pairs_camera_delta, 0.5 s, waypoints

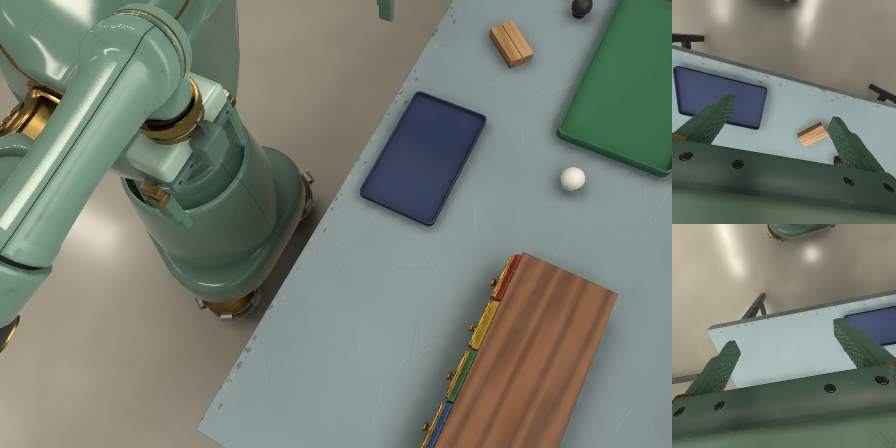R -148 -56 680, 9 40 91, 46 -83 32, 110. L 99 -350 841, 9 40 91, 45 -83 32, 110. Base. Camera 844, -9 -40 -91

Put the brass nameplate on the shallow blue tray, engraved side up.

R: position x=+0 y=+1 z=+0 rotation rx=-0.1 ry=+0.0 rz=+0.0 | L: position x=+0 y=+1 z=+0 rotation rx=+0.0 ry=+0.1 rz=+0.0 | base forward=-27 left=+1 turn_left=+6.3
